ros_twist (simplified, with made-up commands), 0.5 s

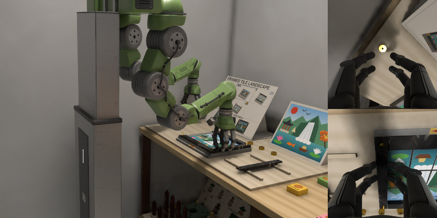R 418 -128 46, 1 0 -100, 0 100 0, 21, tips 18 -18 146, 18 18 146, -18 18 146, -18 -18 146. L 565 389 94, 0 0 -100, 61 -79 0, 33, tips 18 25 147, 18 -24 147, -18 -25 147, -18 25 147. Base. Camera -560 -1414 581, 45 86 -22, 89 -46 3

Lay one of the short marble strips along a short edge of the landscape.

right_twist: {linear: {x: 0.000, y: 0.000, z: 0.001}, angular: {x: 0.00, y: 0.00, z: 0.00}}
right_gripper: {position: 0.028}
right_thumb: {thumb_x: 0.000, thumb_y: -0.033, thumb_z: 0.009}
right_index: {index_x: 0.000, index_y: 0.045, index_z: 0.015}
right_middle: {middle_x: 0.000, middle_y: 0.045, middle_z: 0.016}
right_ring: {ring_x: 0.000, ring_y: -0.045, ring_z: 0.016}
left_twist: {linear: {x: 0.000, y: 0.000, z: 0.000}, angular: {x: 0.00, y: 0.00, z: 0.00}}
left_gripper: {position: 0.033}
left_thumb: {thumb_x: 0.000, thumb_y: 0.000, thumb_z: 0.000}
left_index: {index_x: 0.000, index_y: 0.000, index_z: 0.000}
left_middle: {middle_x: 0.000, middle_y: 0.000, middle_z: 0.000}
left_ring: {ring_x: 0.000, ring_y: 0.000, ring_z: 0.000}
cmd_vel: {linear: {x: 0.000, y: 0.000}, angular: {z: 0.000}}
